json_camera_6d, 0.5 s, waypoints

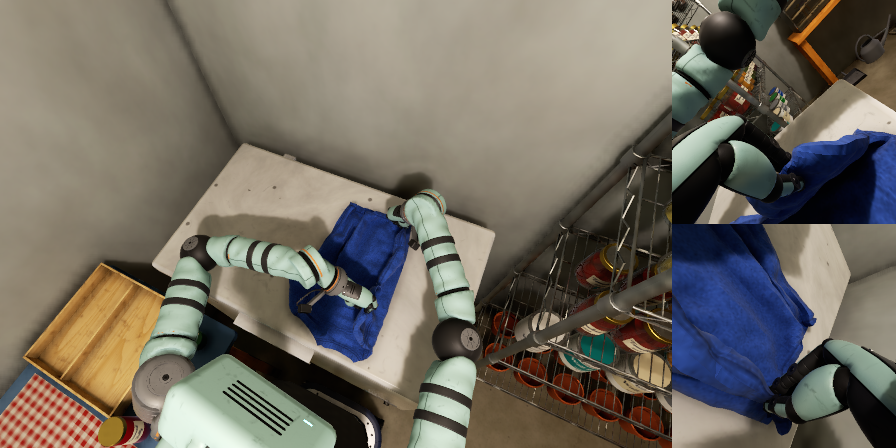R 189 2 985, 40 35 85, -77 -37 51, 0, tips 13 31 105, 19 41 105, 4 38 105. L 71 202 840, 25 51 83, -92 -13 36, 0, tips 13 -29 105, 17 -42 105, 7 -42 107. Base. Camera 966, -8 -47 -88
{"right": {"position": [0.189, 0.002, 0.985], "rotation": [-0.496, 0.859, -0.122, -0.773, -0.373, 0.514], "gripper": 0.000, "thumb": [0.013, 0.031, 0.105], "index": [0.019, 0.041, 0.105], "middle": [0.004, 0.038, 0.105]}, "left": {"position": [0.071, 0.202, 0.840], "rotation": [-0.292, 0.852, -0.433, -0.923, -0.134, 0.360], "gripper": 0.000, "thumb": [0.013, -0.029, 0.105], "index": [0.017, -0.042, 0.105], "middle": [0.007, -0.042, 0.107]}, "base": [0.000, 0.000, 0.000]}

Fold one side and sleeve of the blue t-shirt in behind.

{"right": {"position": [0.171, 0.002, 1.000], "rotation": [-0.459, 0.883, -0.098, -0.754, -0.329, 0.568], "gripper": 0.000, "thumb": [0.015, 0.054, 0.096], "index": [0.016, 0.028, 0.099], "middle": [0.004, 0.032, 0.102]}, "left": {"position": [0.030, 0.203, 0.875], "rotation": [-0.319, 0.845, -0.429, -0.902, -0.132, 0.411], "gripper": 0.000, "thumb": [0.015, -0.051, 0.096], "index": [0.016, -0.030, 0.099], "middle": [0.005, -0.032, 0.101]}, "base": [0.000, 0.000, 0.000]}
